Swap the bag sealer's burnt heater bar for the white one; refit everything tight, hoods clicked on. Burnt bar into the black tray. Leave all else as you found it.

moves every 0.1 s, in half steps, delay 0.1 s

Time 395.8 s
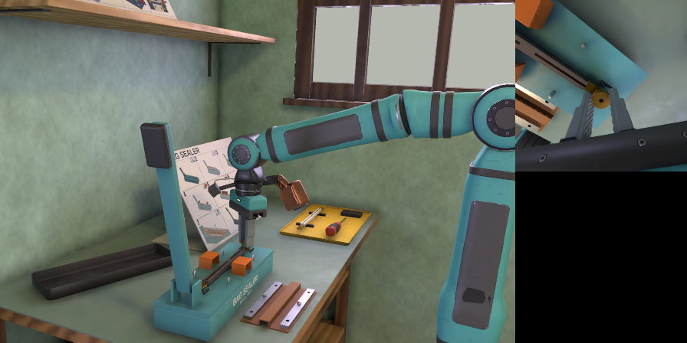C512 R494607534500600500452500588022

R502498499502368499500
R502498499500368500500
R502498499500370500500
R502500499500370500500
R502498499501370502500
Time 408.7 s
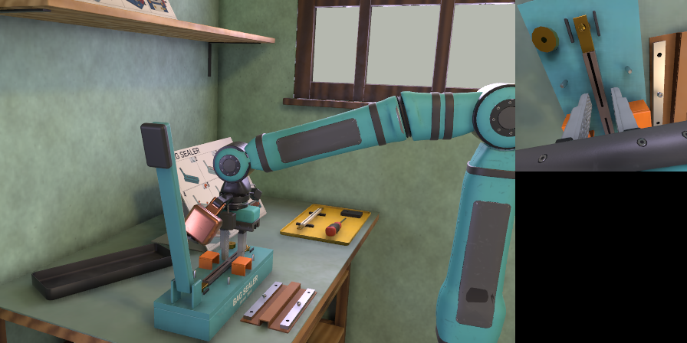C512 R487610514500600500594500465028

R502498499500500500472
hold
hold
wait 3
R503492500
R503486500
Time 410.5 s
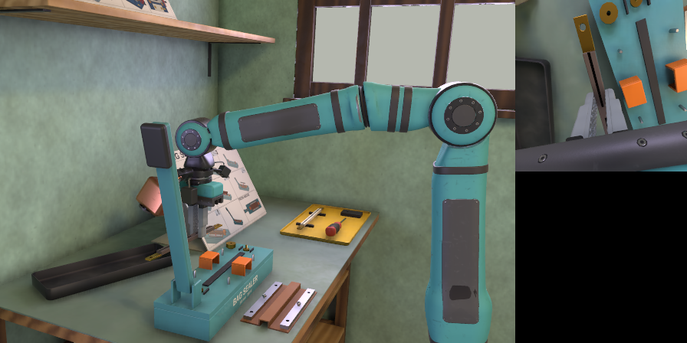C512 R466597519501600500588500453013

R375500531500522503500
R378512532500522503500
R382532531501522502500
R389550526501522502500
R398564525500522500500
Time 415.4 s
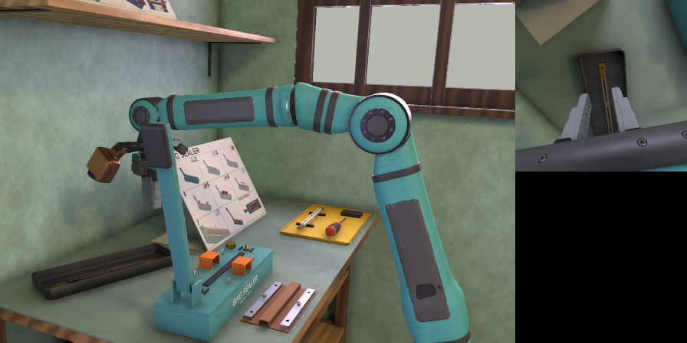C512 R436588548499600501574501433030

R616498607500492500500
R616498607500492500500
R616498607502492499500
R615498605502492499500
R615496605502492499500
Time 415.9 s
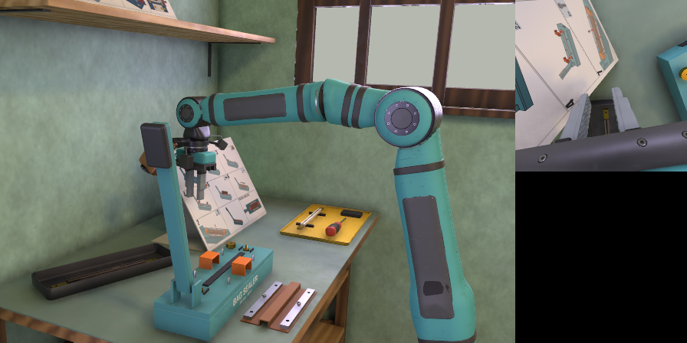C512 R460588571499600500578501438030

R614498608502492499500
R614496608502492499500
R614498608502492499500
R615500605500492497500
R615500605500492497500
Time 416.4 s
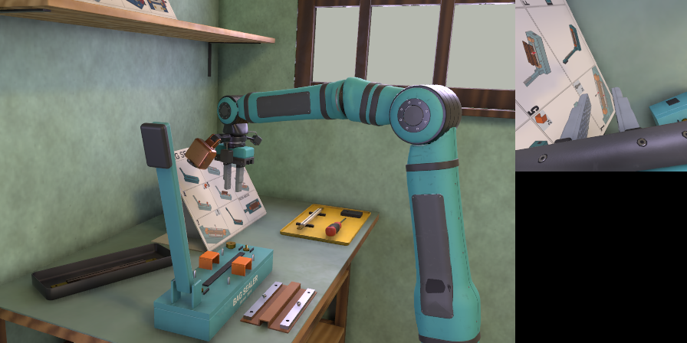C512 R485587595499600500582501443030

R615498605502492499500
R613498606502492499500
R616496607502492499500
R613498606502492499500
R613500606502492499500
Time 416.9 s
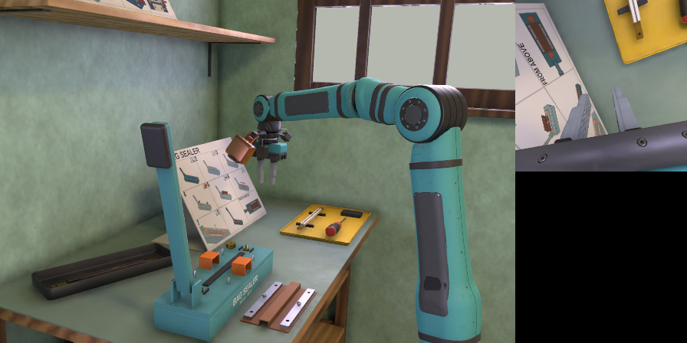C512 R510587618499600500586501448030

R613502606502492499500
R611514603502492496500
R608530598502492496500
R599554592500492497500
R592572587502492499500
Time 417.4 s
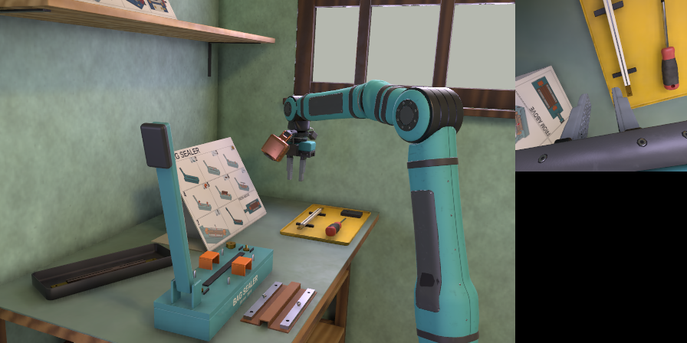C512 R532589638499600500588501453030

R586584581502492499500
R580584576502492499500
R564568560502494499500
R546548541502496499500
R524524520
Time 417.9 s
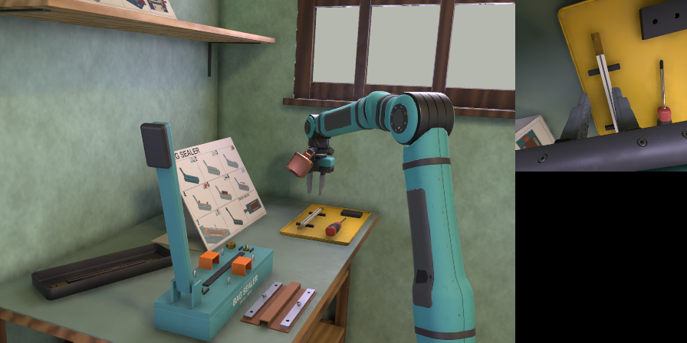C512 R553607658499600500591501459030

R510508508
R503500500
hold
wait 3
R498496497
hold
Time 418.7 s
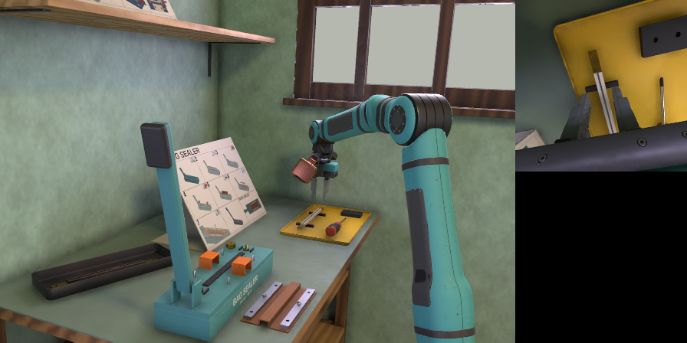C512 R556610661500600500592500460030

hold
hold
R495504482500500500503
R486514466
R480528453
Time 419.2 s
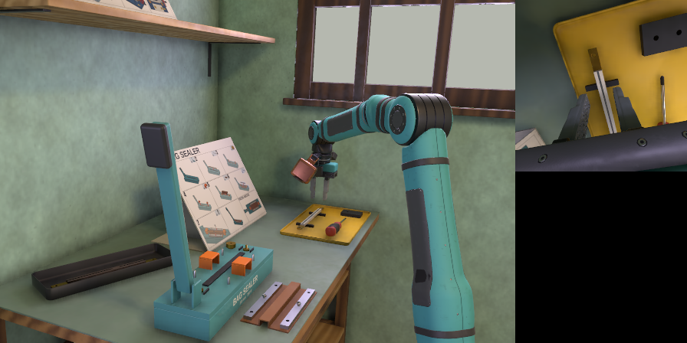C512 R555611660500600500592500460033

R478540452500498500500
R486548466
R493548480
R500536493
R500522497
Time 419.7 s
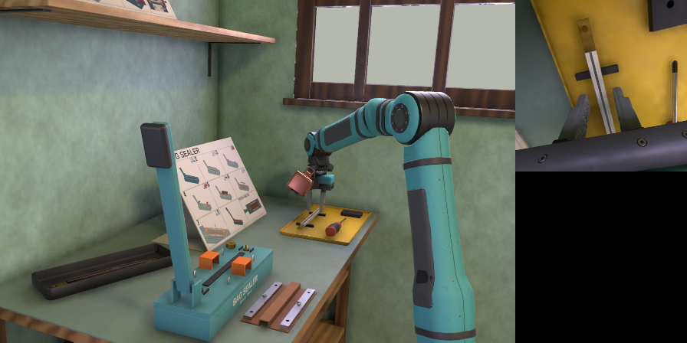C512 R552620653500600500592500461033

R500508497
hold
hold
hold
R499498498500500500467
hold
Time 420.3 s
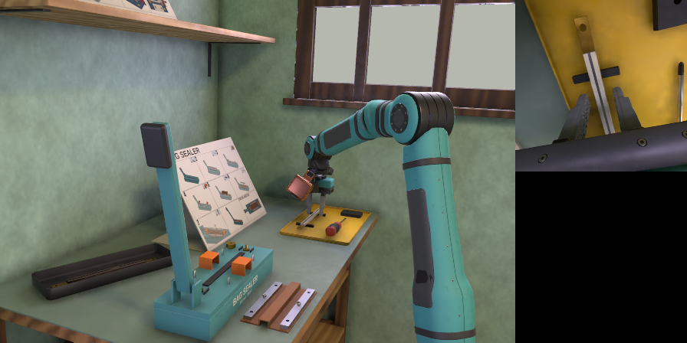C512 R552622653500600500592500461033

hold
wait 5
R500488497
R500478493
R493462480
R482448461
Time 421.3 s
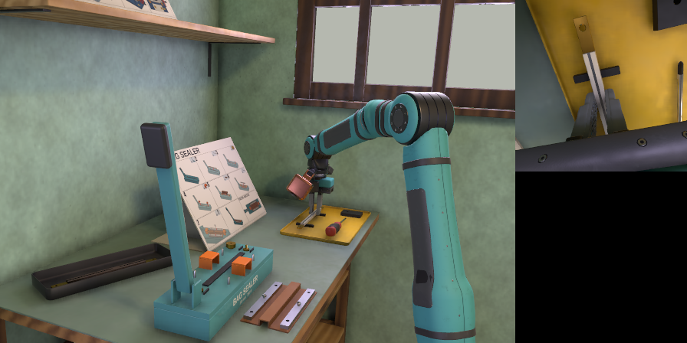C512 R552622653500600500592500461013

R466436431
R451432402
R443434384
R437438375500498500500
R437452371
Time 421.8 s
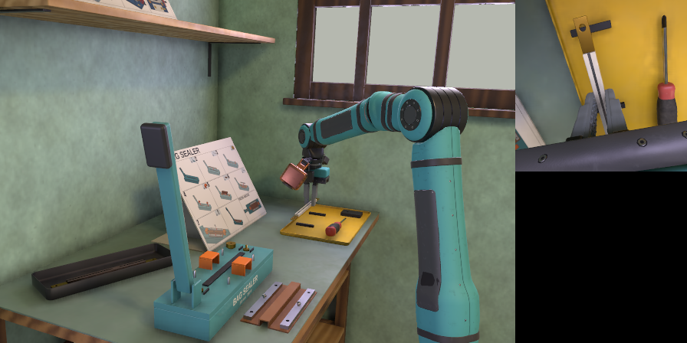C512 R544609638500600501592500461013

R436466367
R435482362498498501500
R436490359
R435496358
R435498358498498501500
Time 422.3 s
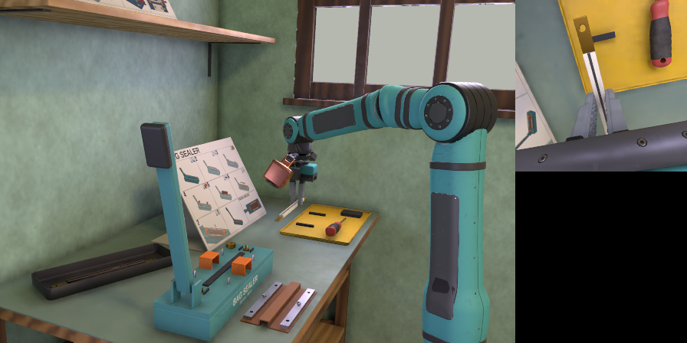C512 R530602609501600501592500462013

R435498358
R436498359
R436498359498498501500
R438500358
R438498358
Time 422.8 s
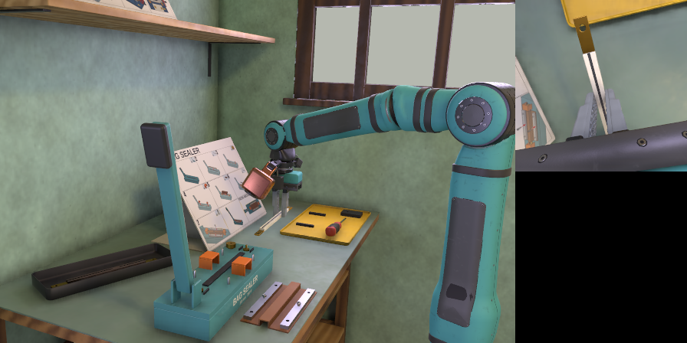C512 R516602578501600501593500463013

R438498358497498502500
R438498358
R438500358
R438498358498498501500
R438498358
